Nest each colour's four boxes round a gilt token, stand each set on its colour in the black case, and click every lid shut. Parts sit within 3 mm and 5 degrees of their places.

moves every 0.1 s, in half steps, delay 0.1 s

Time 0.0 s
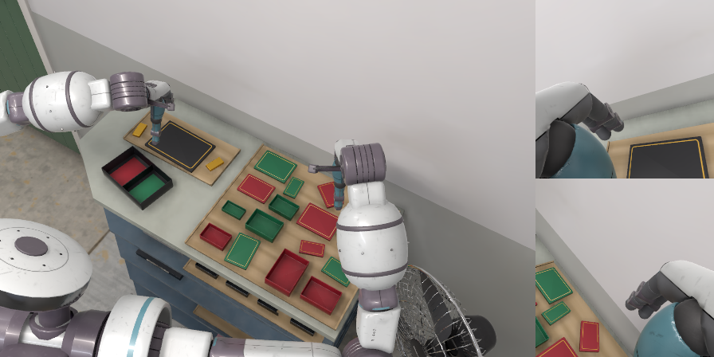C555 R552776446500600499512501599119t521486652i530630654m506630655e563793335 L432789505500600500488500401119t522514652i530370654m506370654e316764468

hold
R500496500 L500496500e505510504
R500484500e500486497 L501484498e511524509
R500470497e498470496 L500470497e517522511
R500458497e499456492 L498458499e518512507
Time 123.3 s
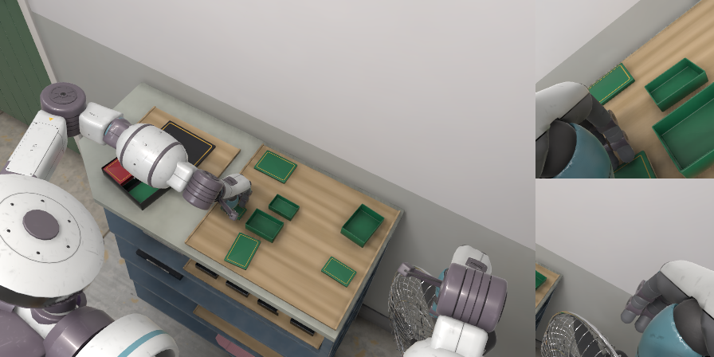C555 R592740357500600500560500580076t522510653i530607655m506606655e541746247 L485843467498600503444501417022t522462652i530421653m506418655e369774497

L500470500
L500454500
L500452500e497470503
L500460500
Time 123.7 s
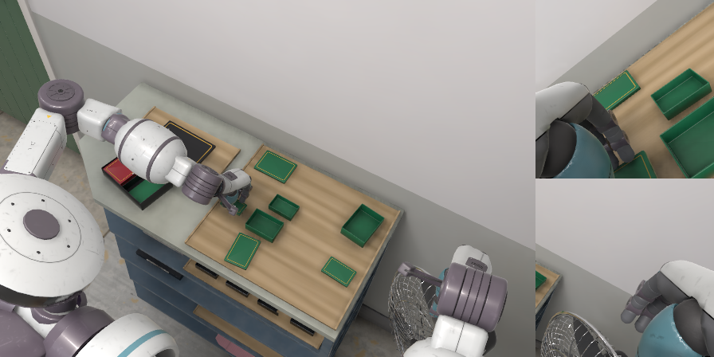C555 R592740357500600500560500580076t522510653i530607655m506606655e541746247 L485834467498600503444501417022t522462652i530421654m506418655e368770498

L500476500
hold
hold
hold
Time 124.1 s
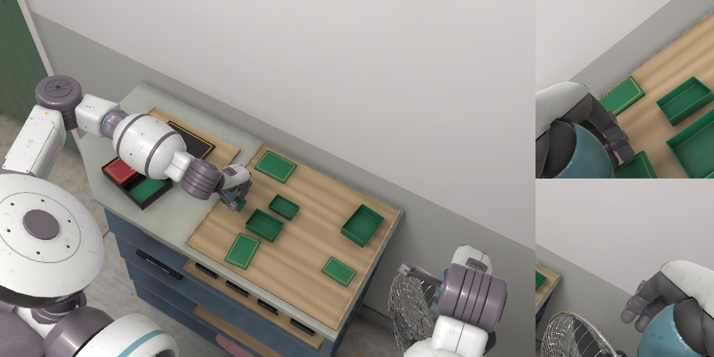C555 R592740357500600500560500580076t522510653i530607655m506606655e541746247 L485831467498600503444501417022t522462652i530421654m506418655e368768498

hold
L517500501
L539500504
L562500508
L577500508e562498492
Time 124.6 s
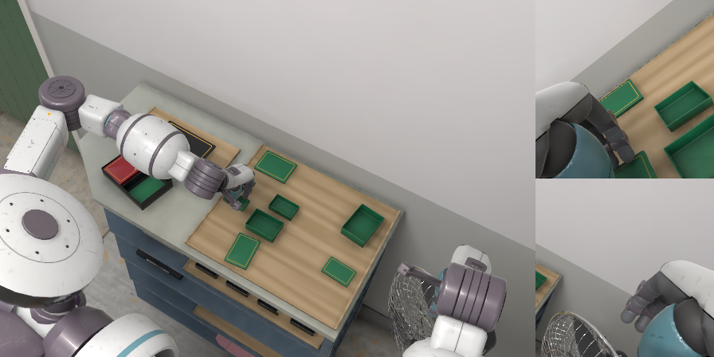C555 R592739357500600499560500580076t522510653i530607655m506606655e541746247 L490831467498600503444501417022t522462652i530421653m506418655e375768497

L587500509500502500500e570494489
L590500511e574498484
L587498511e571502482
L579498509e562502482
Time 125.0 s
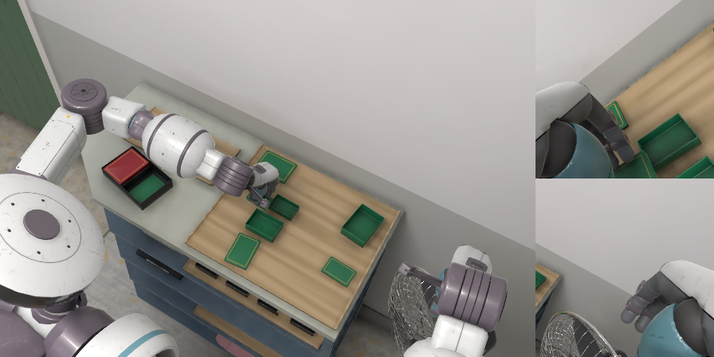C555 R593740357500600499560500580076t522510653i530607655m506606655e541746247 L509831470497600502443500418022t522462652i530421654m506418655e391768494

L560500507500502497500e547504485
L541500504e529500491
L520498504
hold
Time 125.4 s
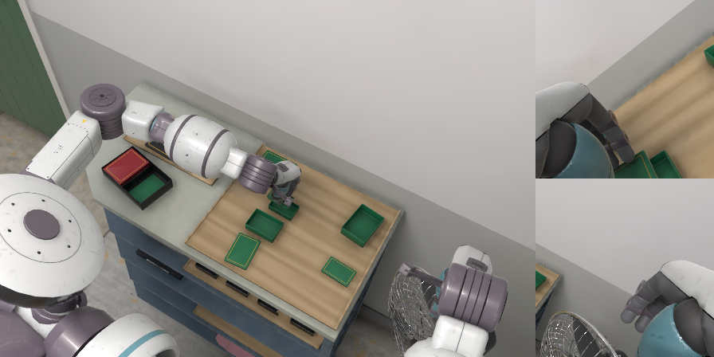C555 R593740357500600499560501580076t522510653i530607655m506606655e541746247 L521831471498600502443500418022t522462652i530421654m506418655e399768491

hold
hold
hold
L507514495500502500500
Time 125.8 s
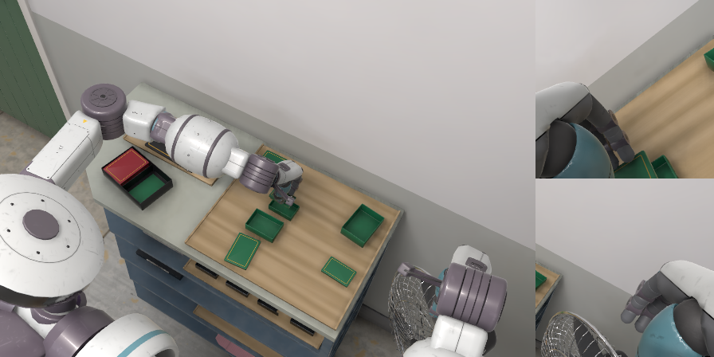C555 R592740357500600500560500580076t522510653i530607655m506606655e541746247 L521831471499600502443501418022t522462652i530421654m506418655e399768491

L513528490
L511536491500502500500
L505534497
L501528498
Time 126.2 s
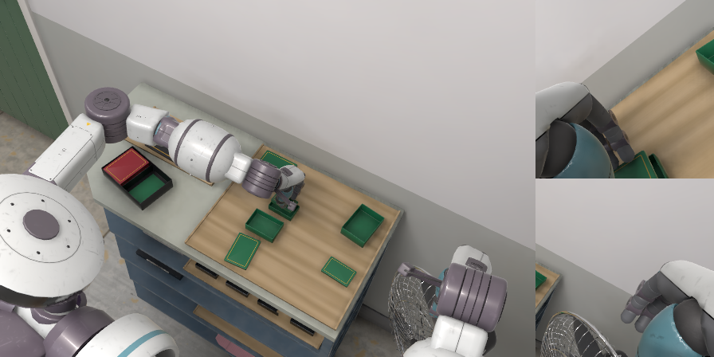C555 R593740357500600500560500580076t522510653i530607655m506606655e541746247 L523837469498600502441501419022t522462652i530421654m506418655e401772490

L498520499
L498510499
L500504500
hold
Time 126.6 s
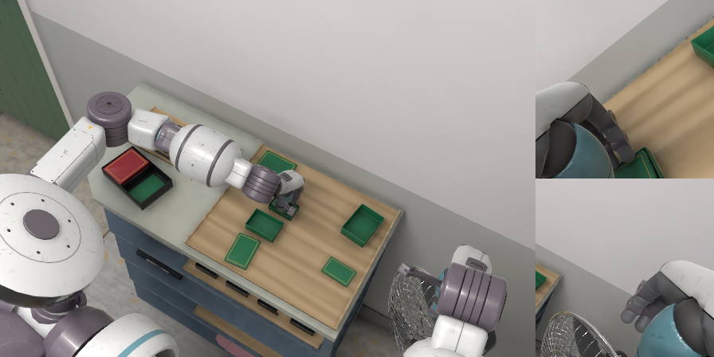C555 R592740357500600500560500580076t522510653i530607655m506606655e541746247 L523841469499600502441501419022t522462652i530421654m506418655e401774490

hold
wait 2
L497498500500502500500
hold
hold
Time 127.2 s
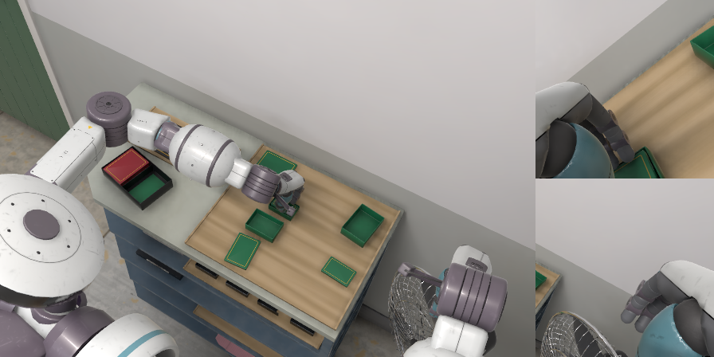C555 R592740357500600500560500580076t522510653i530607655m506606655e541746247 L523840469499600502441501419022t522462652i530421654m506418655e400774490

hold
Lt499507500i500497500m500501500
Lm500501500
Lt500508501m500499500
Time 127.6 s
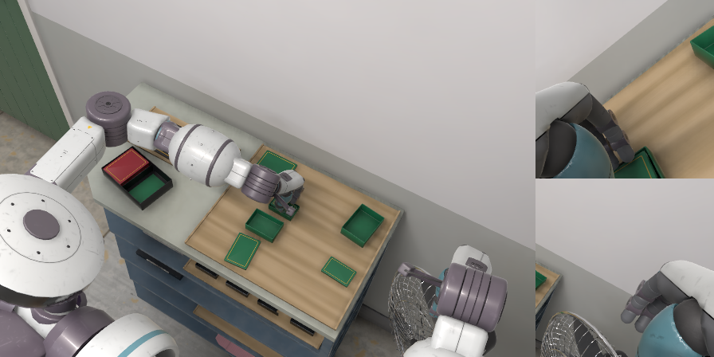C555 R592740357500600500560500580076t522510653i530607655m506606655e541746247 L523840469499600502441501419027t521466652i530419653m506419655e400774490

Lt499507500i500495500m500499500
Lt499504501i500496501
Li500498501
hold
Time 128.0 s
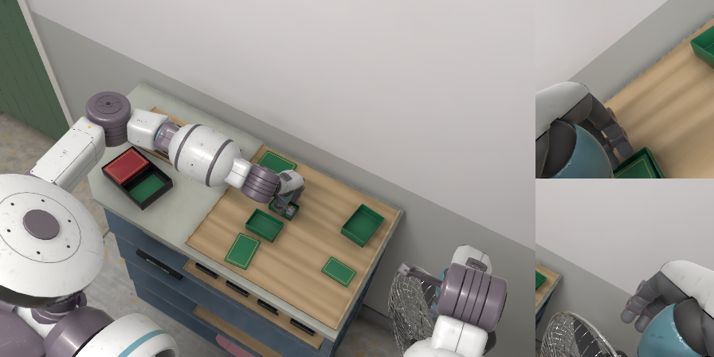C555 R592740357500600500560500580076t522510653i530607655m506606655e541746247 L523840469499600502441501419036t520472653i530415654m506418655e400774490

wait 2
L503482497t501500500i500497500m500493500e506482500
L506464492t501504500i500493500m500490500
L522458471t501505500i500493500m500490500
L537468450m500495500
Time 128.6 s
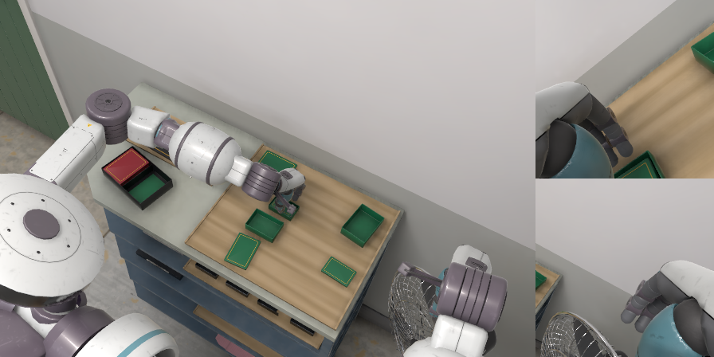C555 R592740357500600499560500580076t522510653i530607655m506606655e541746247 L524835468499600502441501419044t521474653i530410655m506410655e403770490

L551484433e571490469
L558498426502498501500e576496463
L561504423e579504457
L559506422e576506454
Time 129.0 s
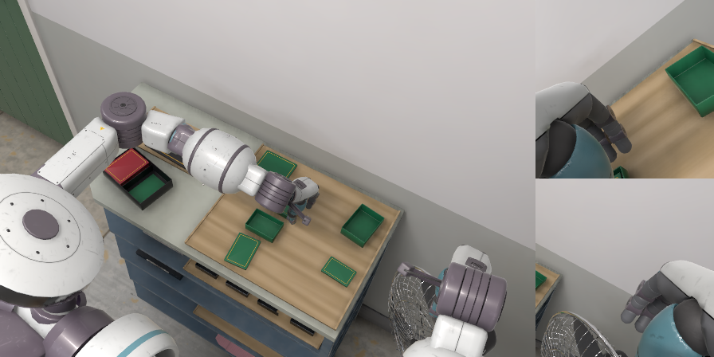C555 R593740357500600499560501580076t522510653i530607655m506606655e541746247 L535833453498600502441501419050t521477653i530407655m506407655e419770482

L559504422e577504450
L559504422e574506447
L559504422e571508445
L558506423e568506442
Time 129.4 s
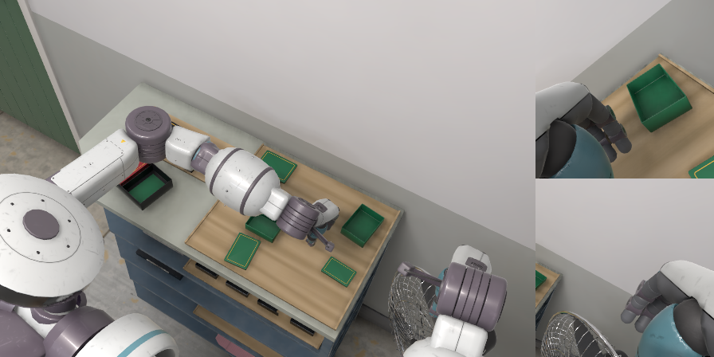C555 R592740357500600499560501580076t522510653i530607655m506606655e541746247 L548834436498600502442500419050t521477653i530407655m506407655e435771470

L554504428e563504441
L549502434501498498500e556502443
L538504449
L527504465
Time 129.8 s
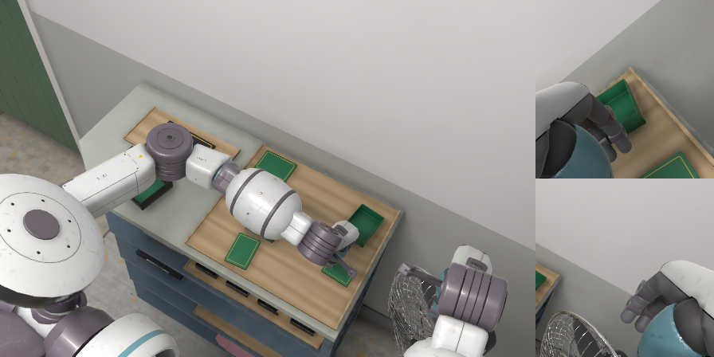C555 R593740357500600499560501580076t522510653i530607655m506606655e541746247 L560834421498600503442501418050t521477653i530407655m506407655e448772458

L513500485
hold
hold
hold
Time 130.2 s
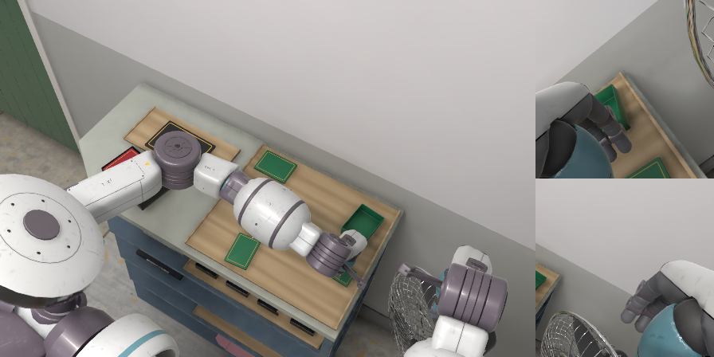C555 R592740357500600500560500580076t522510653i530607655m506606655e541746247 L562835418498600503442501418050t521477653i530407655m506407655e449772456

L500518497
L500536497e498536496
L500542500e494556495
L500538503498498499500
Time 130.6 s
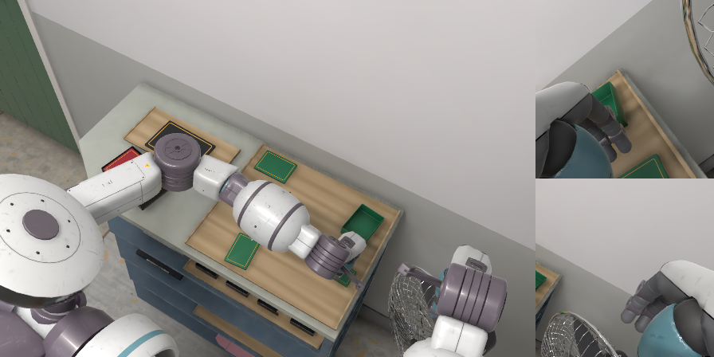C555 R592740357500600500560500580076t522510653i530607655m506606655e541746247 L562840417498600503442501418050t521477653i530407655m506407655e449779455

L499530502
L498522499500500500500
hold
hold
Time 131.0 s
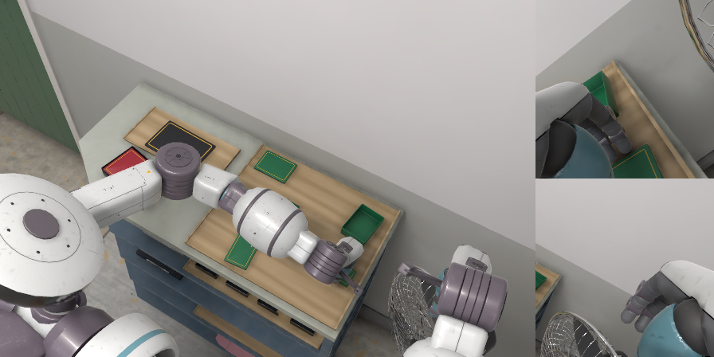C555 R592740357500600500560500580076t522510653i530607655m506606655e541746247 L562845417498600502443501418050t521477653i530407655m506407655e448783455

hold
hold
hold
Lt500498500i500503500m500504500
Li500507500m500507500
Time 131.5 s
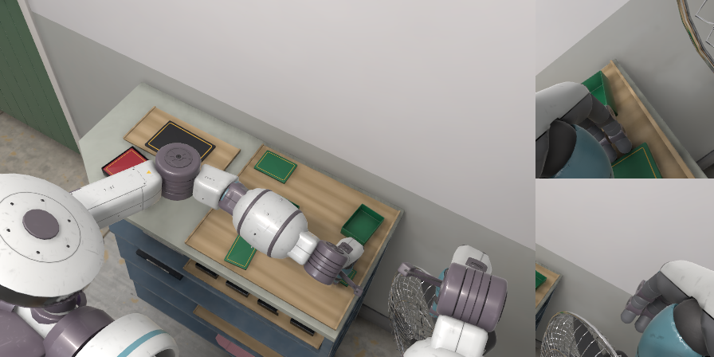C555 R592740357500600500560500580076t522510653i530607655m506606655e541746247 L562845417498600502443501418049t521477653i530408655m506408655e448783455

Li500506500m500510500
L500502500t501493499i500500499m500499499
Lt501489498i500502499m500500499
hold
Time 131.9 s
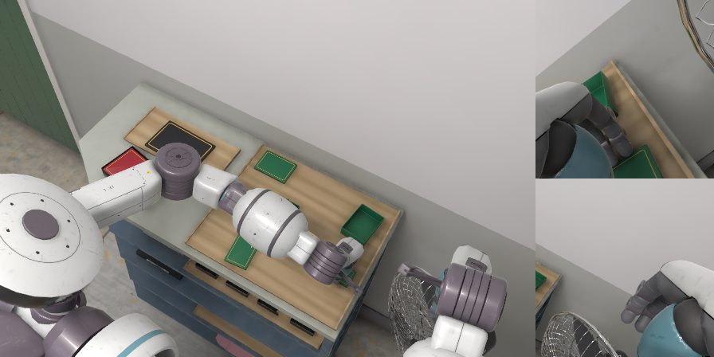C555 R592740357500600500560500580076t522510653i530607655m506606655e541746247 L562845417498600502443501418041t522473653i530411654m506411654e448783455

Lt500492499i500504500
Lt500494500i500503500m500502500
Lt500493499i500504499m500503499
hold
Lt500492498i500504499
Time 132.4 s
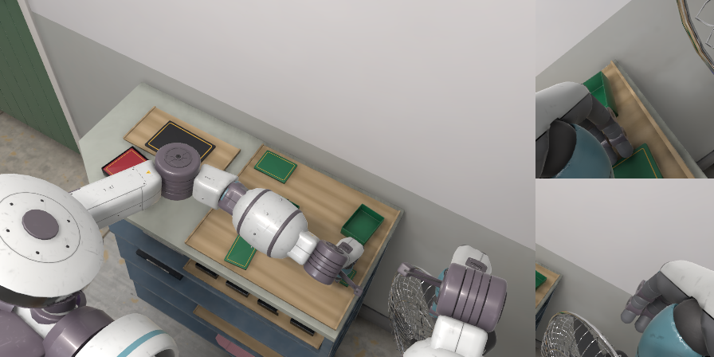C555 R592740357500600500560500580076t522510653i530607655m506606655e541746247 L562845417498600502443501418036t522469653i530414654m506411654e448783455

L502502501t501491498m500504499
L500500500
L500490500
L500474500
L496454507
L486434520e489462522
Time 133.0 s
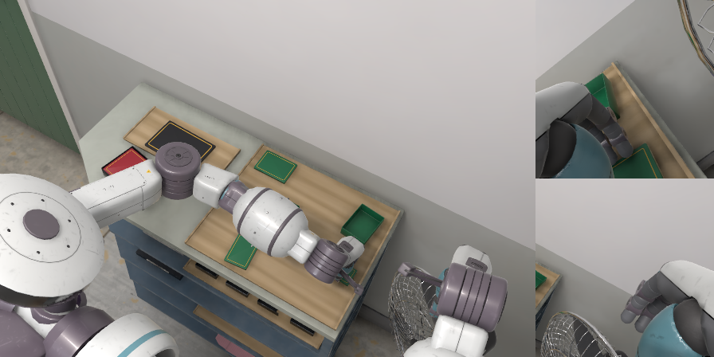C555 R593740357500600500560500580076t522510653i530607655m506606655e541746247 L562841418499600502443501418036t522469653i530414654m506411654e448780456

L469438539e471462541
L448462564e448478558
L436488582e432494568
L433496588e423498569
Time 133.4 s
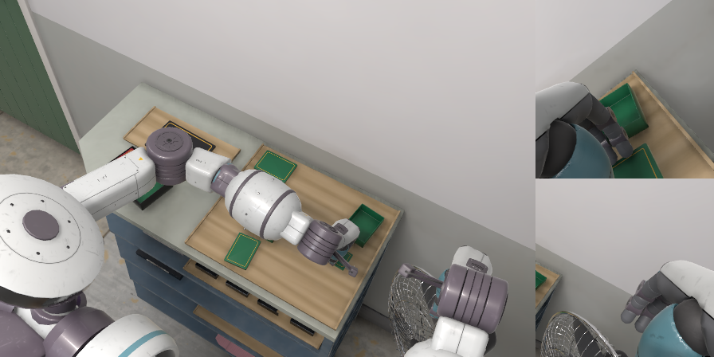C555 R593740356500600500560500580076t522510653i530607655m506606655e541747247 L554830428499600503443501418036t522469653i530414654m506411654e438775467

L433500588e423496563
L433500585499498502500e418498559
L433500585e418500553
L432502586e415498551
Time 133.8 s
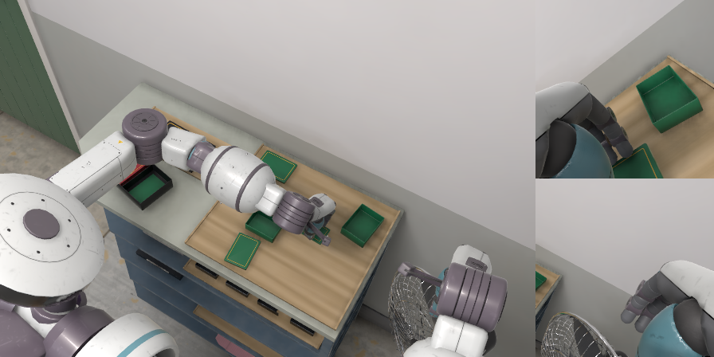C555 R592740357500600500560500580076t522510653i530607655m506606655e541747247 L539830447499600502443501418036t522469653i530414654m506411654e420775481

L434500586e417496545
L437502580e419498539
L447500568e433496529
L460500550e448498521
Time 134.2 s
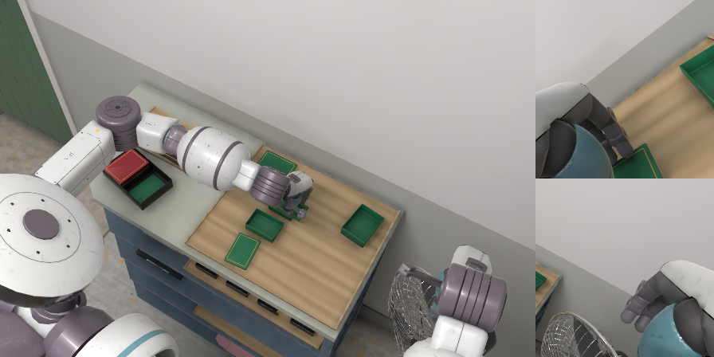C555 R592740357500600500560500580076t522510653i530607655m506606655e541747247 L525831465499600502443501418036t522469653i530414654m506411654e402774489

L477498530e468498512
L491500511
hold
hold
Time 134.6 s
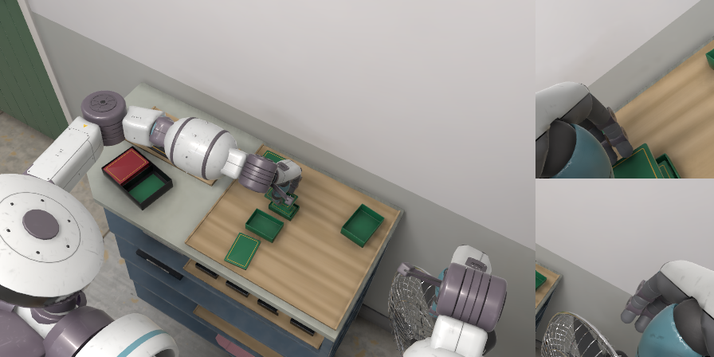C555 R592740357500600500560500580076t522510653i530607655m506606655e541746247 L520830471498600502443501418036t522469653i530414654m506411654e398774491

hold
L508518497500498500500
L515534492
L513540490500498500500
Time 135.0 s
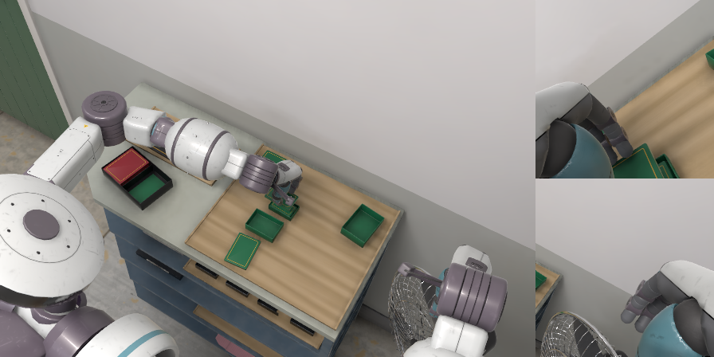C555 R592740357500600500560500580076t522510653i530607655m506606655e541746247 L522833470498600502444500417036t522469653i530414654m506411654e400776490

L510534495
L504530498e505510497
L500524500
L497522500
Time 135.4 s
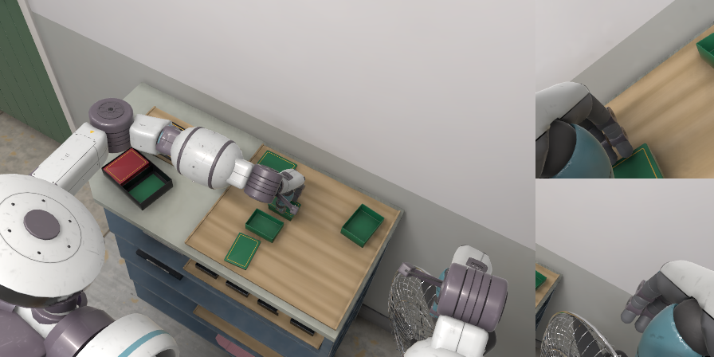C555 R593740357500600499560500580076t522510653i530607655m506606655e541746247 L523840469498600502445500417036t522469653i530414654m506411654e401779489

L498524499
L500534500
L500540500
hold
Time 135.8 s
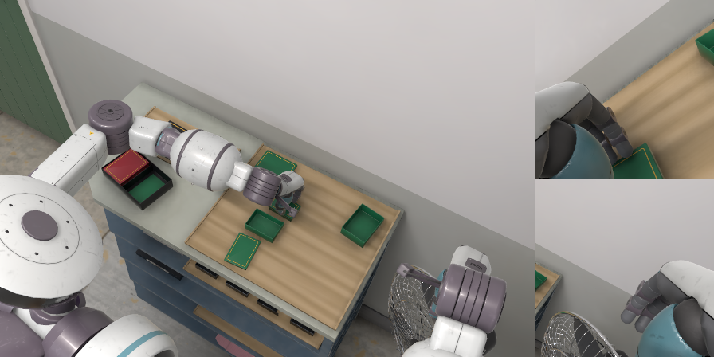C555 R592739356500600500560500580076t522510653i530607655m506606655e541746247 L523841469499600502445502417036t521469652i530414653m505411654e401781489

hold
L499530502
L499522502
L499514502
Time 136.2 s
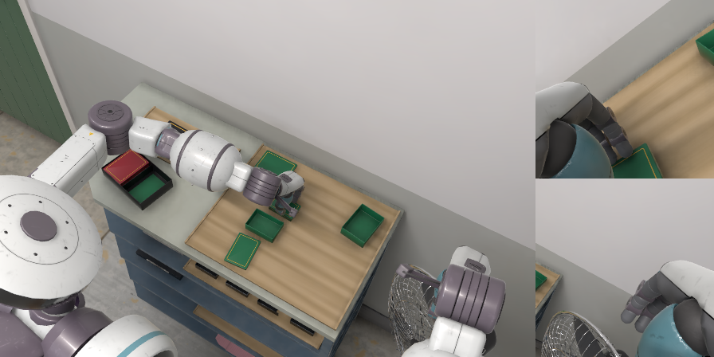C555 R592740356500600500560500580076t522510653i530607655m506606655e541747247 L523841469499600502445501417036t521469652i530414653m505411654e401781489

L499508502
L500504500e500494500
L498502499
L498496499
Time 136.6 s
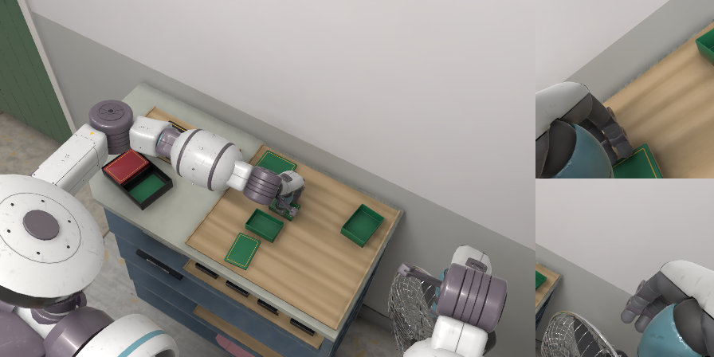C555 R592740357500600500560500580076t522510653i530607655m506606655e541746247 L523841469499600502445501417036t522469652i530414653m506411654e401780489

L500488500
L500470500
L500454500
L500452500e502470504
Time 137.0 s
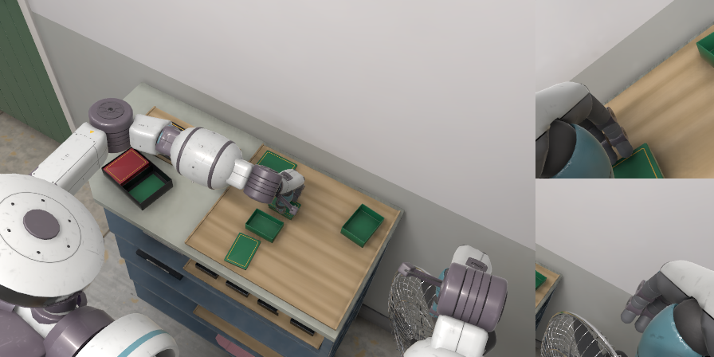C555 R593740357500600500560500580076t522510653i530607655m506606655e541746247 L523837469498600502445501417036t522469652i530414654m506411654e401777489

L500458500
L500476500
hold
hold
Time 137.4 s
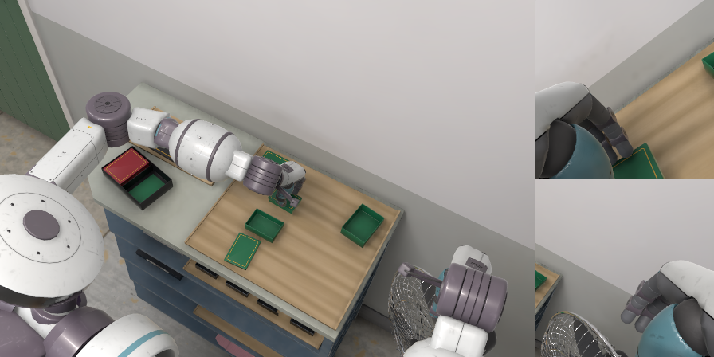C555 R592740357500600500560500580076t522510653i530607655m506606655e541746247 L523829469499600502445501417036t522469652i530414654m506411654e401774490

hold
hold
L488500490
L475500476500498500500
L462500465
